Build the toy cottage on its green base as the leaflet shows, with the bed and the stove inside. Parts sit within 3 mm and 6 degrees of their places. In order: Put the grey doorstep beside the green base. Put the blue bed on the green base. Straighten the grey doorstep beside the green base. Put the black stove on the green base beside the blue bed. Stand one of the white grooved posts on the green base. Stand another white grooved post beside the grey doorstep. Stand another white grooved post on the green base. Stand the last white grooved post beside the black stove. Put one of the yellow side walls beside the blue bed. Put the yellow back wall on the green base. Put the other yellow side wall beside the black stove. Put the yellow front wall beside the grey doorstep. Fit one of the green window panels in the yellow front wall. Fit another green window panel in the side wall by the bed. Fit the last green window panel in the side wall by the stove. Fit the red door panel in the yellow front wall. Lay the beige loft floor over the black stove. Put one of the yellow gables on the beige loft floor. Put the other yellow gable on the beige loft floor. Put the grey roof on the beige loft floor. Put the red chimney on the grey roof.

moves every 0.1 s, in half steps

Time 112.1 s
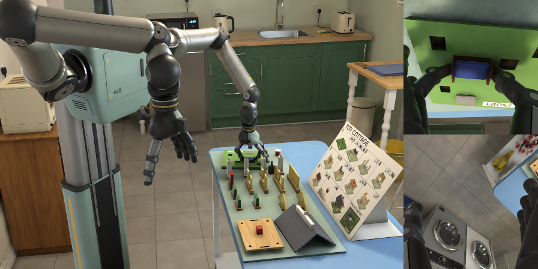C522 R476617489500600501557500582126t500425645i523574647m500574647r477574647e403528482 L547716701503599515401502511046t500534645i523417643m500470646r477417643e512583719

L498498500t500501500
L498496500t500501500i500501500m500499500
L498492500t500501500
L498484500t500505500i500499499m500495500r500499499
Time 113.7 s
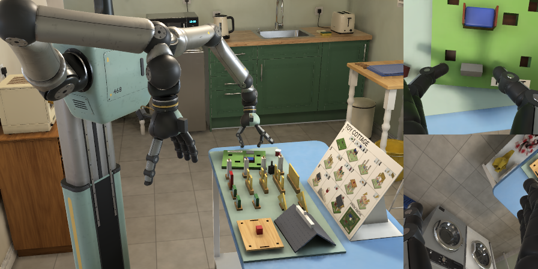C522 R476617489500600501557500582126t500425645i523574647m500574647r477574647e403528482 L551710723499591459400503509058t500539645i523401633m500463646r477397629e505581723

L494514509492500499500
L494508501
hold
L498498498500500500500
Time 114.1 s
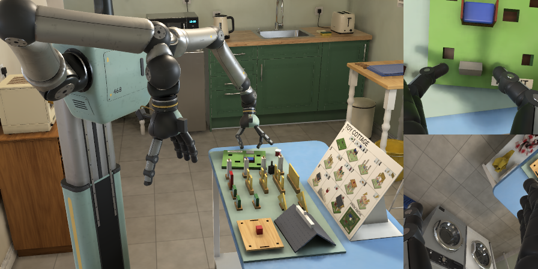C522 R476617489500600501557500582126t500425645i523574647m500574647r477574647e403528482 L550712723499590457400504509058t500539645i523401633m500463646r477397629e508583721

hold
hold
L498504502t500498500m500502500
L498512502t500495500m500505500
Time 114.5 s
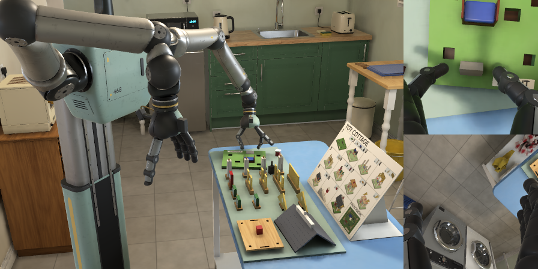C522 R476617489500600501557500582126t500425645i523574647m500574647r477574647e403528482 L550713723499590457401503509057t500538645i523401633m500463646r477397629e509584721

L498516502502498500500
L498516500t500495500m500505500
L498514500500500498500t500495500m500505500
L496514499t500495500m500505500
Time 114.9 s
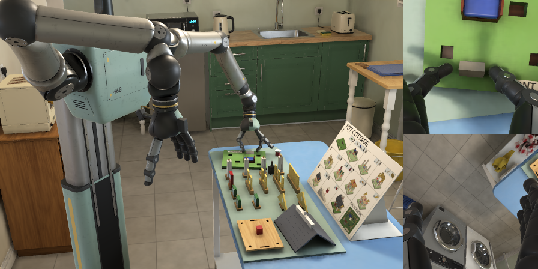C522 R476617489500600501557500582126t500425645i523574647m500574647r477574647e403528482 L551716723499591458400503509047t500534645i523401633m500468646r477397629e513588717

L496508499t500495500m500505500
Lt500495500m500505500
Lm500505500
Lt500495500m500505500
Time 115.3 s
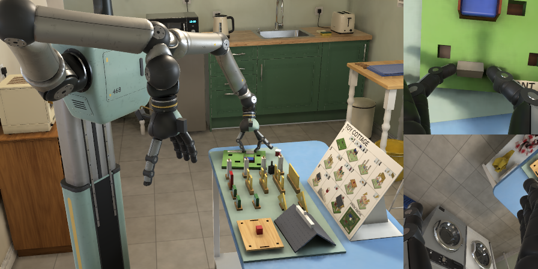C522 R476617489500600501557500582126t500425645i523574647m500574647r477574647e403528482 L550717724499591458400503509038t500530645i523401633m500474647r477397629e514589716

Lm500500501
Lm500499500
Lt500495500
Lt500495500
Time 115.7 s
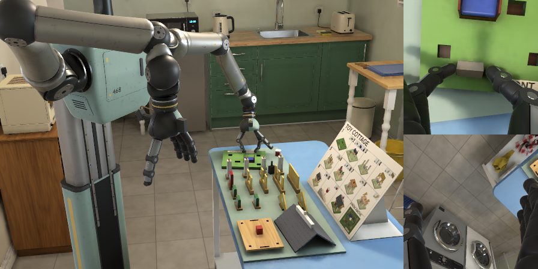C522 R476617489500600501557500582126t500425645i523574647m500574647r477574647e403528482 L550717724499591458400502509038t500530645i523401633m500473647r477397629e514589716

Lt500495500
Lt500495500
Lt500494500
hold
hold
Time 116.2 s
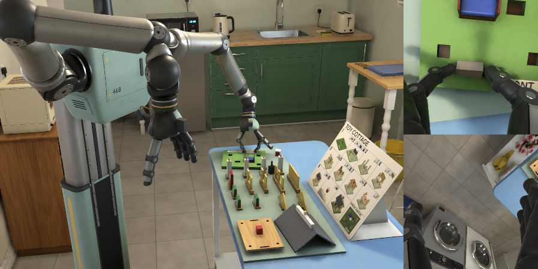C522 R476617489500600501557500582126t500425645i523574647m500574647r477574647e403528482 L550717724498591458400502509037t500528646i523401633m500473647r477397629e514589716

Lt500494500
Lt500494500
Lt500493499
Lt500493499
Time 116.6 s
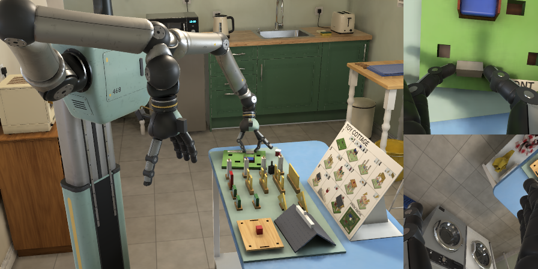C522 R475617489500600501557500582126t500425645i523574647m500574647r477574647e403528482 L550717724498591458400502509035t500526646i523401633m500473647r477397629e514589716

Lt500493499
Lt500497499m500502499
Lt500494498i500497497m500508498r500502502
Lt500493498i500499500m500509498r500504504
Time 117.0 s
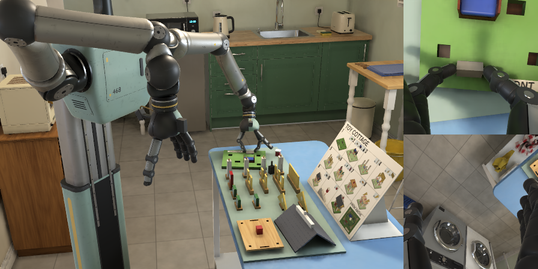C522 R476617489500600501557500582126t500425645i523574647m500574647r477574647e403528482 L550717724498591458400502509033t500526645i523402633m500475646r477398630e514589716

Li500501501r500505504
Li500501501r500504504
Li500502502r500504503
Lr500505504
hold
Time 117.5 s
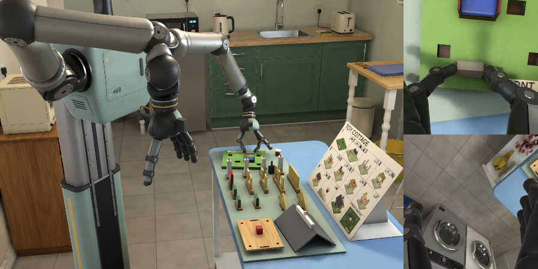C522 R476617489500600501557500582126t500425645i523574647m500574647r477574647e403528482 L550717724498591458400502509033t500526645i523403634m500475646r477404635e514589716

hold
L503500496
hold
L498498498
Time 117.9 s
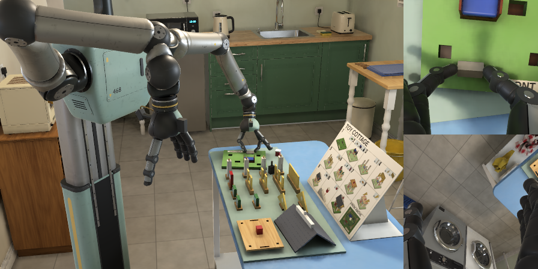C522 R476617489500600501557500582126t500425645i523574647m500574647r477574647e403528482 L550717723499591458400503509032t500525645i523404635m500475646r477407637e514589716

L498498498t500492498i500502501m500509498
Lt500491498i500503502m500511497r500501501
Li500504503m500512497r500502501
Lt500490497i500507504m500514496r500503502
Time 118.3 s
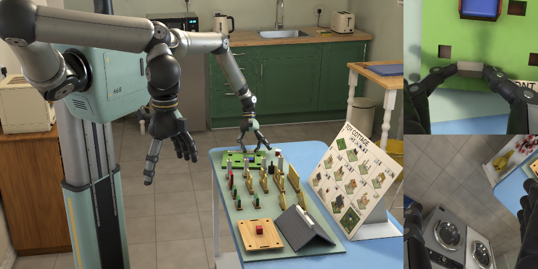C522 R476617489500600501557500582126t500425645i523574647m500574647r477574647e403528482 L550717723499591458400503509031t500524645i523406636m500475646r477408638e513589717

hold
L498496498t500489497i500506504r500505503
L498492498i500507504m500514496
L498484500t500491498i500507504m500512497
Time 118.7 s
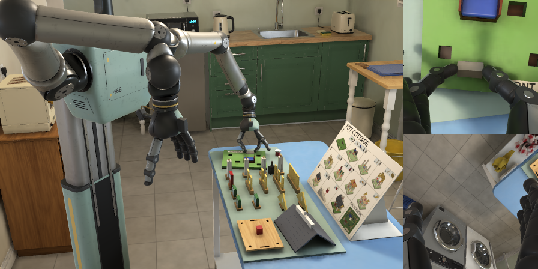C522 R476617489500600501557500582126t500425645i523574647m500574647r477574647e403528482 L550716723499591458400503509031t500524645i523414641m500476646r477413641e513588717

L498474500t500490497i500505503m500514496r500504502
L500470498508498499500i500504502r500504502e470466526
Re504498501 L499474496520498499500t500491497m500513496r500504502e470462524
L495480491533500499500t500490497m500514496r500504502
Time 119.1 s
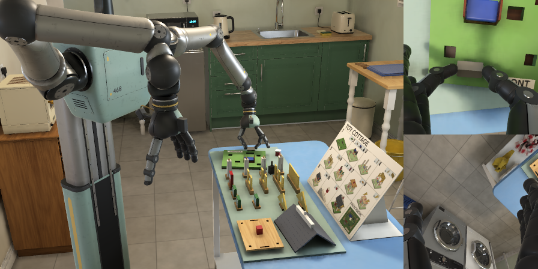C522 R476617489500600500557500582126t500425645i523574647m500574647r477574647e403528482 L551712723501593463400504508031t500524645i523420644m500475646r477417643e507581722

L493486491547502499500m500515495
L496490487553502496500i500501500r500503501
L496496487553500496500
L498500489553500498500
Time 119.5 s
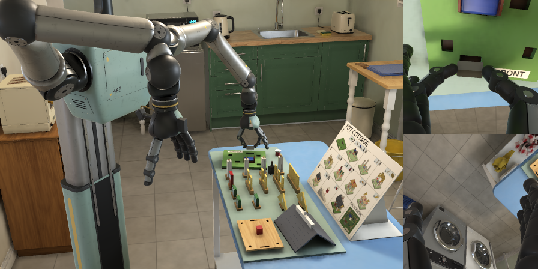C522 R476617489500600501557500582126t500425645i523574647m500574647r477574647e403528482 L550710722502600500401502510030t500524645i523421645m500475646r477421644e503576725

L498506489551500498500i500501500r500502501
L498510489545500497500
L497512491537500498500
L497514493525500498500
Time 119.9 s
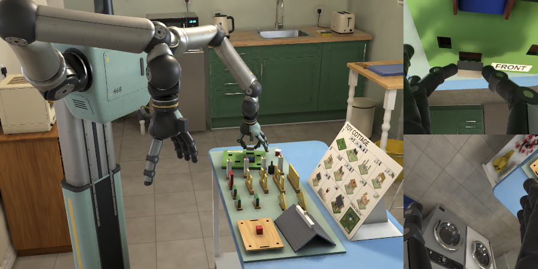C522 R476617489500600501557500582126t500425645i523574647m500574647r477574647e403528482 L550712721504595532401500511030t500524645i523423645m500475646r477422645e511581720

L497516495512500498500t500491498m500513497
L496512497t500495499m500508498
L496504499502500500500t500496499i500497499m500506498r500497498
Li500495498m500507498r500495497
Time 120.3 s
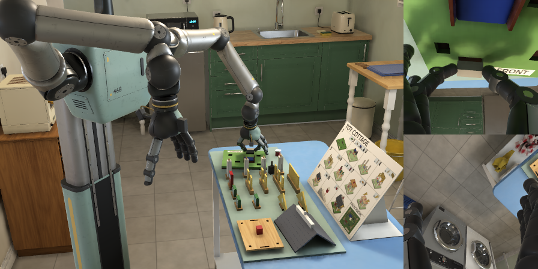C522 R476617489500600500557500582126t500425645i523574647m500574647r477574647e403528482 L550714720505593538401500511031t500524645i523423645m500475646r477423645e514584717

Li500494497r500493497
Li500495497r500494497
L498502500496500499500
L498504502492500499500
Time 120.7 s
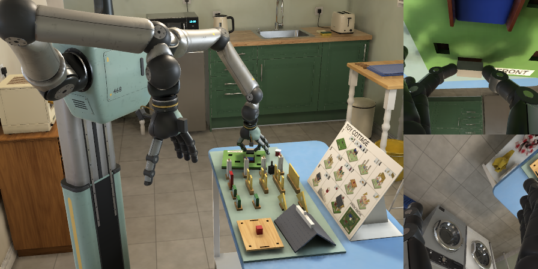C522 R476617489500600501557500582126t500425645i523574647m500574647r477574647e403528482 L550715720504593537401500511032t500524645i523416642m500475646r477415642e514584717

L497506504
L498506502i500498500r500499499
L498504500498500500500
L498502500
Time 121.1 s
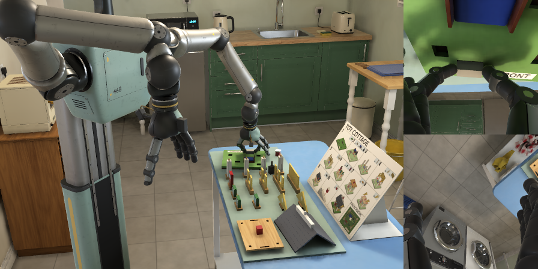C522 R476617489500600501557500582126t500425645i523574647m500574647r477574647e403528482 L550716721504594534401501511032t500524645i523413641m500475646r477415641e513584717

L498500500500500500500
Li500499499
hold
hold
Lt500497499m500504499
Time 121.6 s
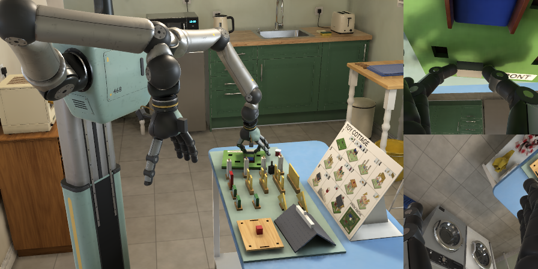C522 R476617489500600501557500582126t500425645i523574647m500574647r477574647e403528482 L550717721504594534401501511032t500524645i523412640m500475646r477414641e514584717

Lt500499500i500501501m500501500
Lt500501500i500501501m500499500
hold
Lt500501500m500499500
Lt500502500m500499500
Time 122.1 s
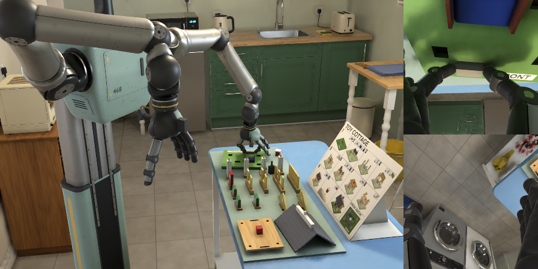C522 R476617489500600501557500582126t500425645i523574647m500574647r477574647e403528482 L550717721504594534401501511035t500525645i523413641m500473647r477414641e514584717

Lt500505500m500496500
Lt500507500i500493495m500495500r500492496
Li500490493m500497500r500490494
Li500489492m500499500r500489493
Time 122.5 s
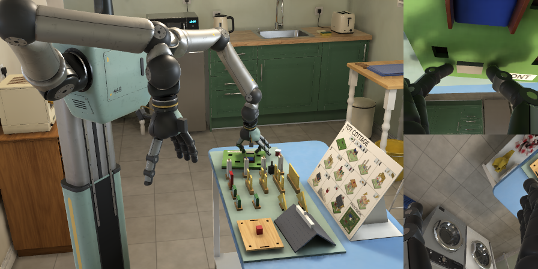C522 R476617489500600501557500582126t500425645i523574647m500574647r477574647e403528482 L550717721504594534401501511044t500531645i523409638m500469647r477408637e514584717

Li500490492r500491493
Li500493494r500493494
hold
Li500497498
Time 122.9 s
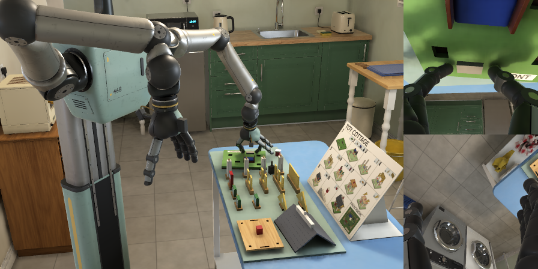C522 R476617489500600501557500582126t500425645i523574647m500574647r477574647e403528482 L550717721504594534401501511046t500533645i523399630m500469647r477399631e514584717

Lr500498498
L498494500t500497500m500503500
L498482500t500494500m500506500
L501468494498506500500m500509500
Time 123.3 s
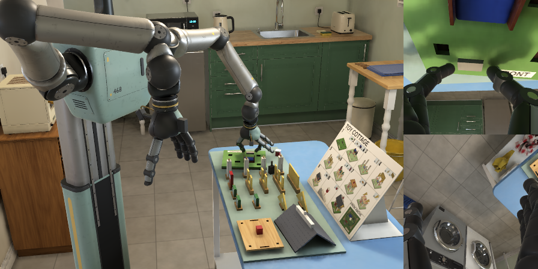C522 R476617489500600501557500582126t500425645i523574647m500574647r477574647e403528482 L550714721505594534401501511039t500530645i523397629m500472647r477397629e513584718

L505456481496518499500t500494500m500505500
L512448461492534501500t500494500m500505500
L523448443486552502500t500497499m500503499
L531454430481566503500t500494498i500502502m500508498r500502502
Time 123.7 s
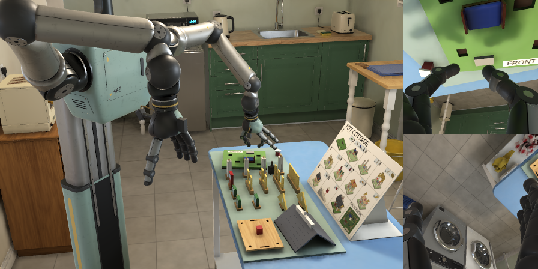C522 R476617489500600501557500582126t500425645i523574647m500574647r477574647e403528482 L554704711513596523409502541028t500524645i523397629m500478646r477397629e507578722

L532462426481570505500t500498500i500500499m500502500r500500501
L532470424483572507500t500497499i500501500m500503499r500501501
L534478424484572510500t500501501i500499499m500498501r500499500
L536484425484570512500t500500501i500498498
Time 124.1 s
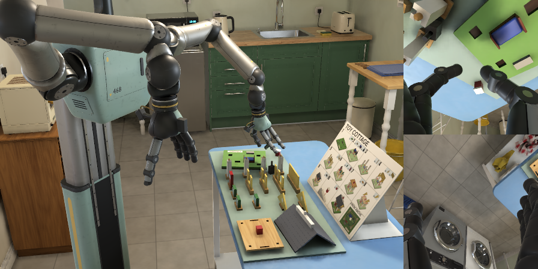C522 R476617489500600501557500582126t500425645i523574647m500574647r477574647e403528482 L562699694513599503443505582023t500522644i523401632m500481646r477399631e506576723

L534492424486568514500i500497498
L531502432490564515500i500496496
L523514445492552511500i500497497
L516522462495536507500
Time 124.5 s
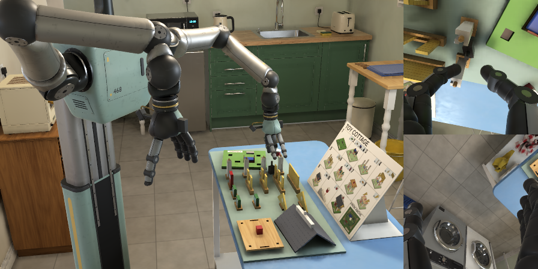C522 R476617489500600501557500582126t500425645i523574647m500574647r477574647e403528482 L569701680502600491482509598024t500522645i523398629m500480646r477397629e515582716

L505524481499518504500
L499516494
L496508499500500500500
hold
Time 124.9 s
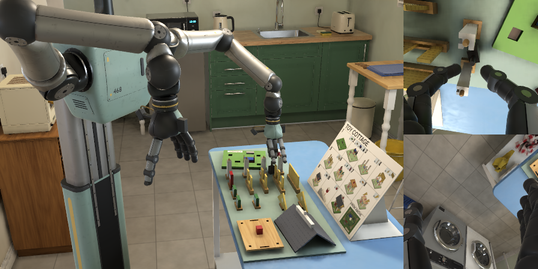C522 R476617489500600500557500582126t500425645i523574647m500574647r477574647e403528482 L569704679500600491486509599024t500522645i523397629m500480646r477397629e518585713

hold
hold
L498510500t500496499m500502500
L496524497t500494499m500504500
L496530497
